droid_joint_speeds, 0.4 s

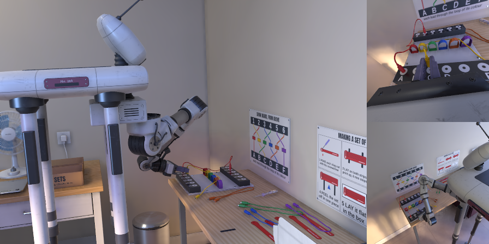R joints -34 109 -133 133 -129 115 163, 484 339 77, 94 14 -31, 15 -99 0, 11. Torso joints 611. Base. Camera 43 -1409 608, 24 96 -16, 97 -25 -5

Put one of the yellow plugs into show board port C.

[-0.10, -0.08, -0.14, -0.08, -0.03, -0.01, 0.10, 1.00, 0.001, 0.000, 0.000, 0.000]
